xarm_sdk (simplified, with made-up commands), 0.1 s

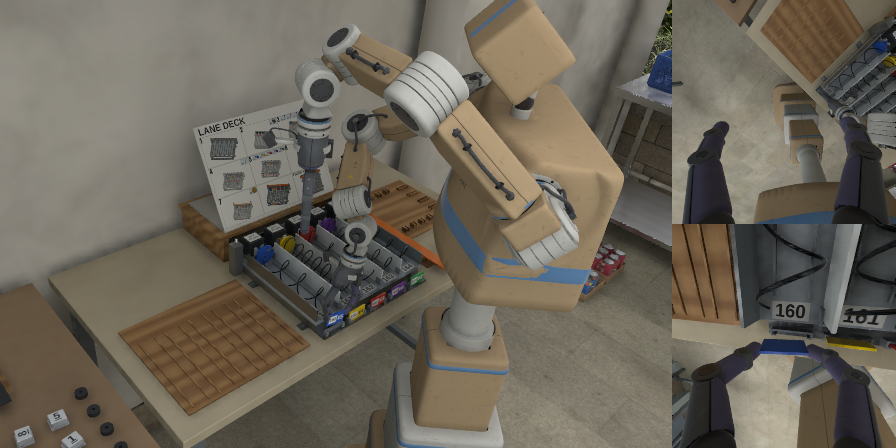R 305 -85 63, 14 15 -98, -70 -69 -21, 50, tips 0 -34 146, 0 33 146. L 394 112 495, 0 0 -100, 0 -100 0, 126, tips 0 75 146, 0 -74 147. Base. Camera 366 1097 1105, -2 -84 -55, -100 -3 9
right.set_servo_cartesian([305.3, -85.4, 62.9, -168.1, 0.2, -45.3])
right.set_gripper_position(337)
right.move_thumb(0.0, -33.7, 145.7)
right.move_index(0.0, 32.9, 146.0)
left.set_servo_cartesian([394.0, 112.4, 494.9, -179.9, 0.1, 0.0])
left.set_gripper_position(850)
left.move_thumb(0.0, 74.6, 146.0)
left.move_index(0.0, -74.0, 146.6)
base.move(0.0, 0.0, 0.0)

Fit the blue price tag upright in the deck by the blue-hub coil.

right.set_servo_cartesian([306.6, -86.9, 62.6, -168.1, 0.2, -45.3])
right.set_gripper_position(239)
right.move_thumb(0.0, -16.8, 141.7)
right.move_index(0.0, 7.2, 139.2)
left.set_servo_cartesian([394.0, 112.3, 494.9, -179.9, 0.1, 0.0])
base.move(0.2, 0.1, 0.0)
